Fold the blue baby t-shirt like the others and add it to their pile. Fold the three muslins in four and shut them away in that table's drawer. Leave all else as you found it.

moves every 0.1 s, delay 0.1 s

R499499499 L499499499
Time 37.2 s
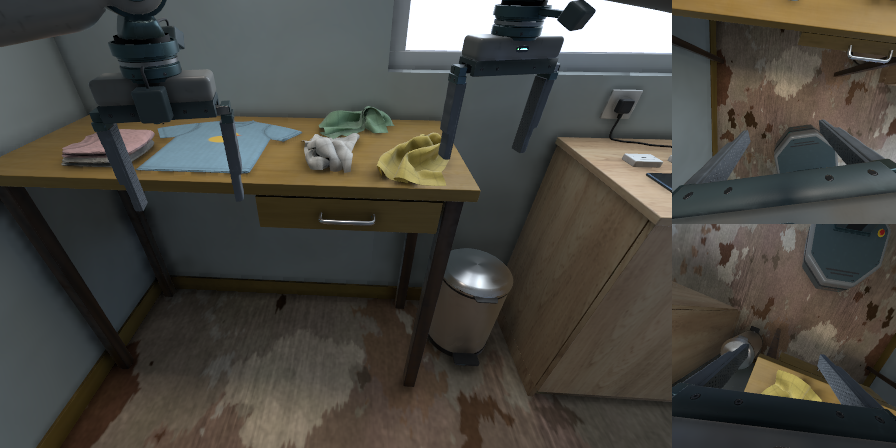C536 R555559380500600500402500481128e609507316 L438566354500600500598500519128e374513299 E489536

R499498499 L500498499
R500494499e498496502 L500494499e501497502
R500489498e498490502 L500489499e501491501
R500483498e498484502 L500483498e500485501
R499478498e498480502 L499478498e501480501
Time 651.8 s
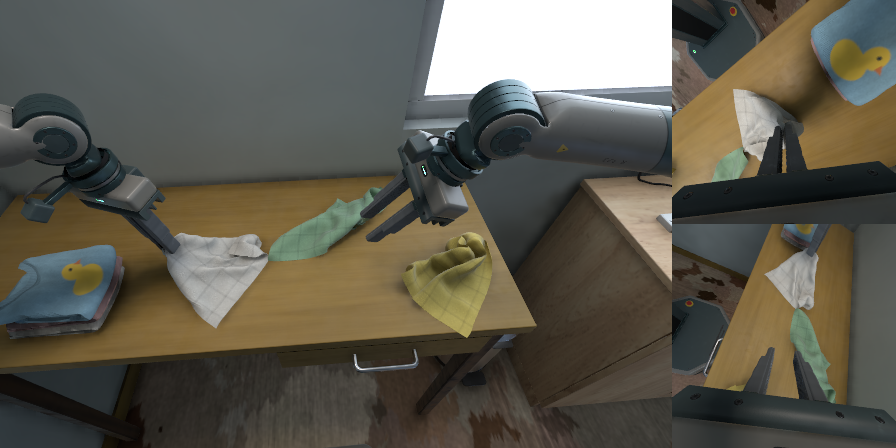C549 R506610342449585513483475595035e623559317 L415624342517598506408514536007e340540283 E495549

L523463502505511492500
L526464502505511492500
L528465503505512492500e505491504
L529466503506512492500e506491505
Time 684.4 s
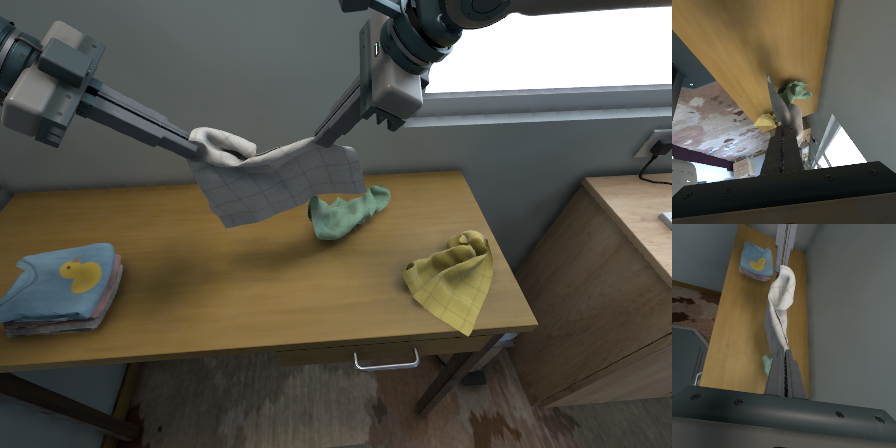C549 R486570351451582529502468595002e604512322 L442570343570570517497478598003e336544276 E495549

R502491498503502493500 L497501500
hold
hold
hold
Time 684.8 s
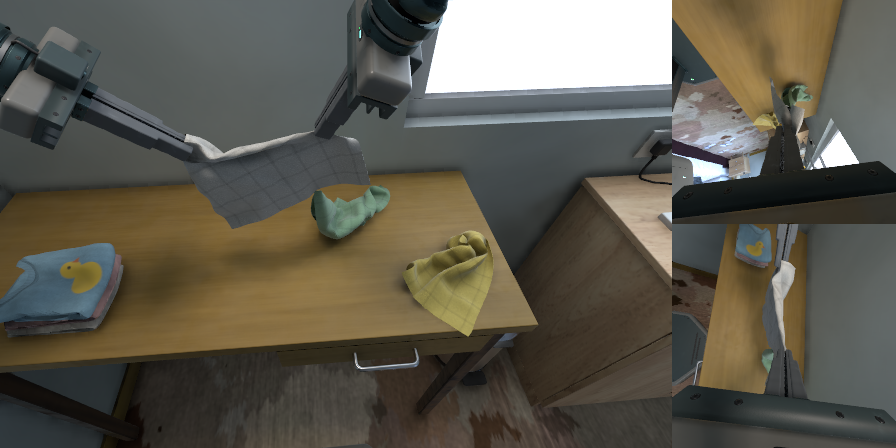C549 R487567351460585534501464593002e598504321 L441571344570569517494482598003e335544274 E495549

hold
hold
hold
L502498498
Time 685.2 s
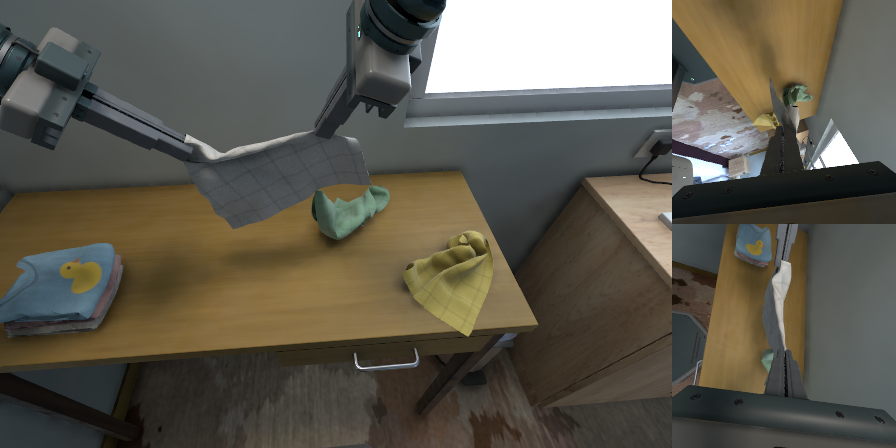C549 R487567351461585534501464593002e598504321 L440571344570570517494482598003e335544274 E495549

hold
hold
L502499498
hold
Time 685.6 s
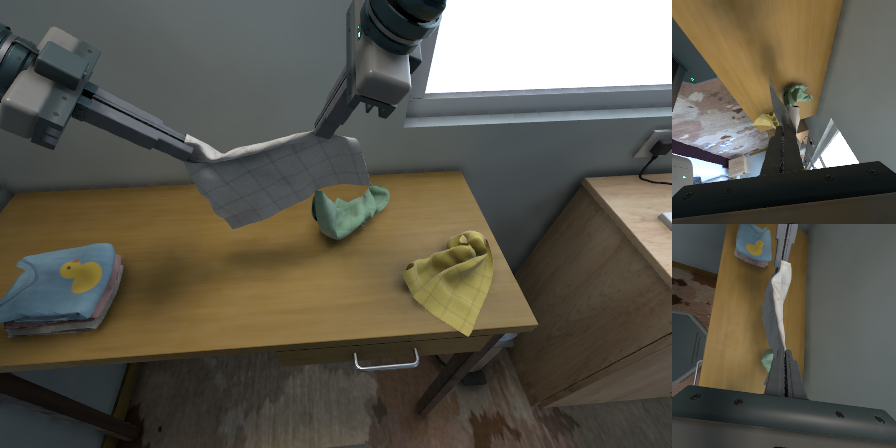C549 R487567351461585534501464593002e598504321 L441571344570570517494482598003e335544274 E495549

hold
L501499499
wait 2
R498495499500500501500 L505508499499499498500
R496491498501499503500 L508517500498499495500
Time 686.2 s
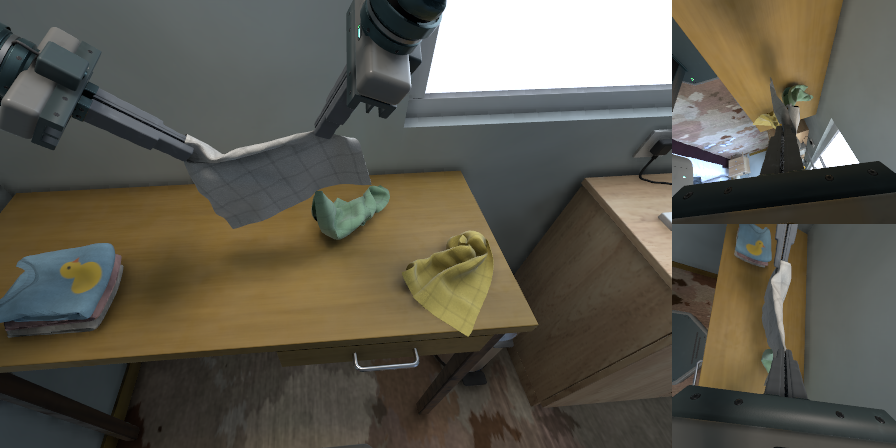C549 R487567351461585534501464593002e598504321 L441571343570570517494482598003e335544274 E495549

R493487498501499504500 L512526500497499491500
R492484498502499505500 L514531501497499489500
R491483498502500505500 L515534501497498488500
R490482498502500505500 L515534501497498489500
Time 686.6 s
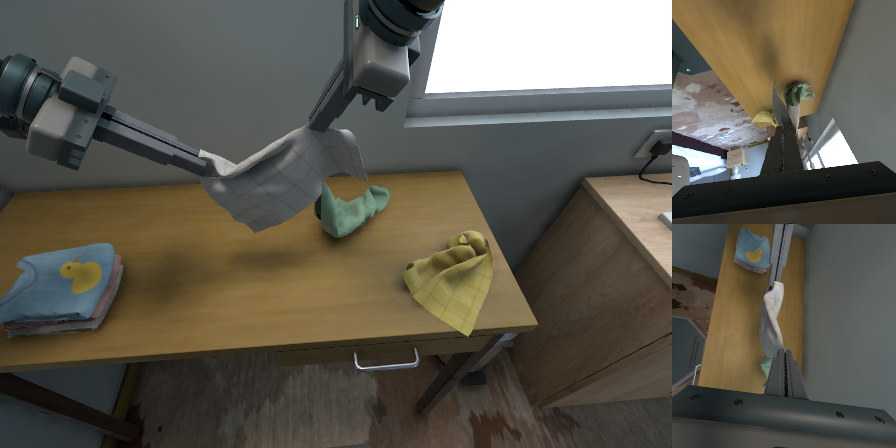C549 R485564351457584534501463593002e598503321 L444578344575564516491486599003e334549274 E495549

R491484498501499505500 L514531501497498490500
R493486499501499504500 L511527501497499491518
R496491499 L505518500
R499495499501500502500 L498508499499500496512
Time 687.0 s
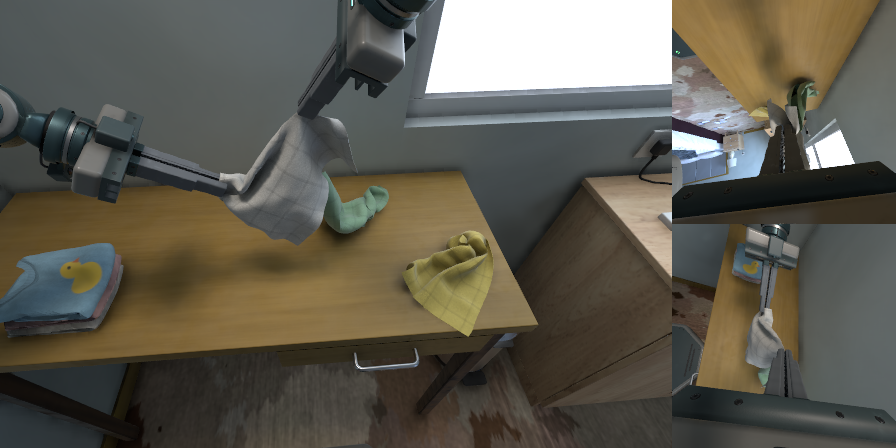C549 R481558351452581535503461592002e598503321 L449590345582555515488491599017e334558273 E495549

R500497498 L492501498
L488499498501500498507
L488499498501500498500
L488501498500500497500
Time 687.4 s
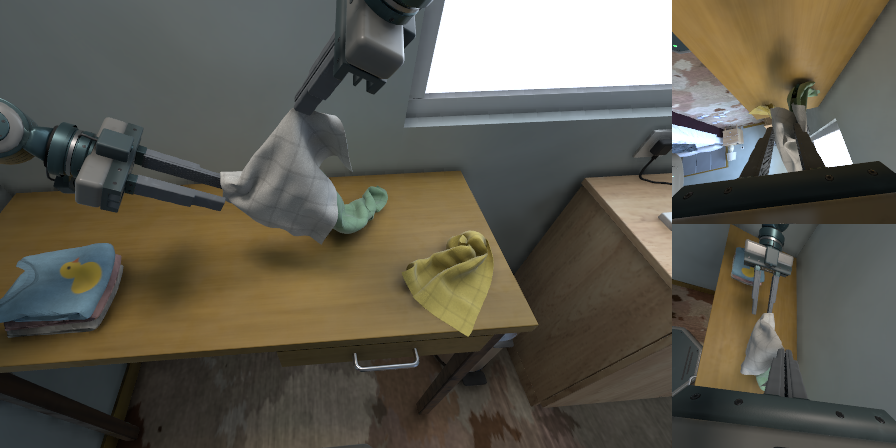C549 R481557350451580536503461592002e598503321 L447592344584552515488492599036e333560271 E495549

L488509499500500496500
L487519498500500494500
L485527498500501493500e497515488
L483532498500501492500
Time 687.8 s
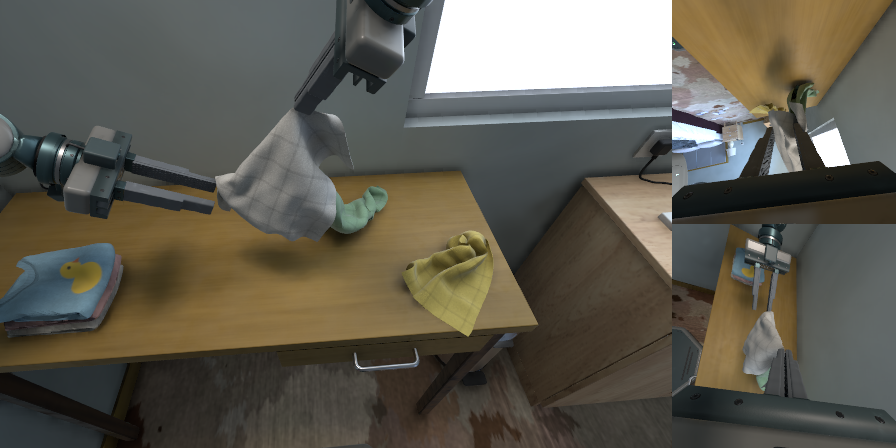C549 R481557350451580536503461592002e598503321 L442595344587547515487492599036e332563266 E495549

L483532499500501492500
L485529499500500493500
L490519499500500495500
hold
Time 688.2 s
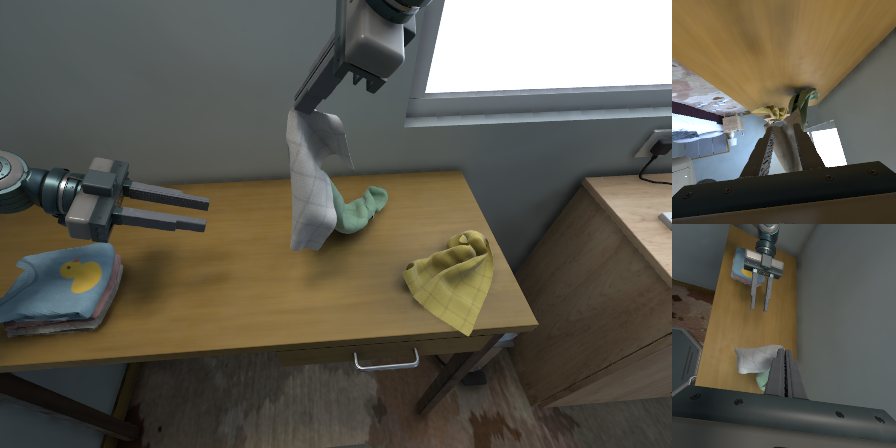C549 R481557350451580536503461592002e599503321 L436605344591539514488494599036e331569262 E495549

hold
L501500499
hold
hold
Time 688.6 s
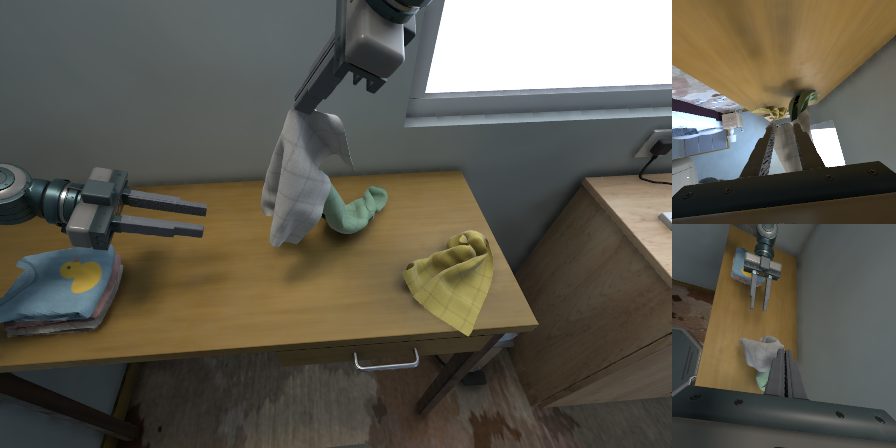C549 R481557350451580536503461592002e598503321 L435608344592537514488494599036e331570261 E495549

hold
hold
hold
hold
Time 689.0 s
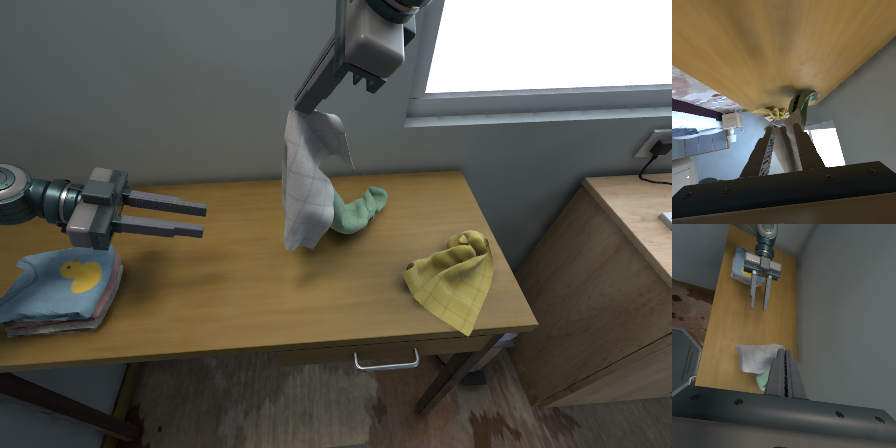C549 R481557350451580536503461592002e599503321 L435608344592537514488494599036e331570261 E495549

hold
hold
hold
hold
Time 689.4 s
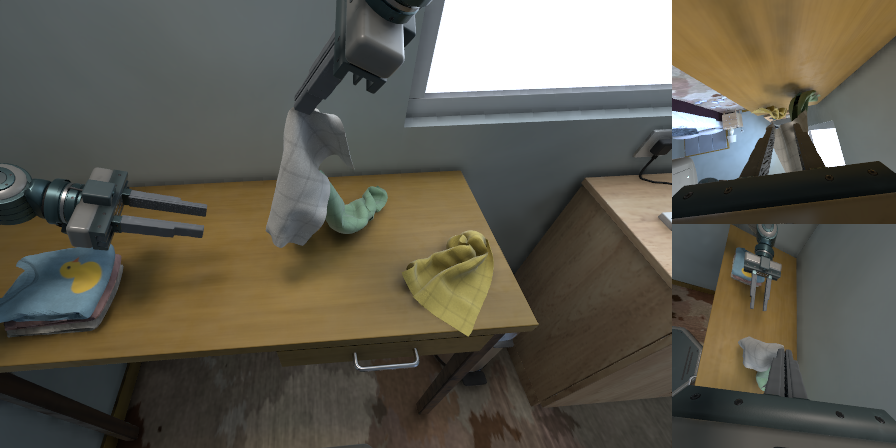C549 R481557350451580536503461592002e598503321 L435608344592537514488494599036e331570261 E495549

hold
hold
hold
hold
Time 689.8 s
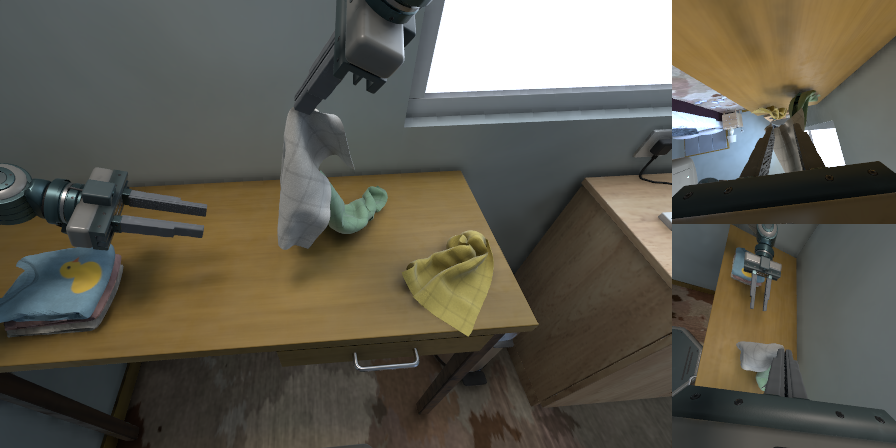C549 R481557350451580536503461592002e598503321 L435608344592537514488494599036e331570261 E495549

hold
hold
hold
hold
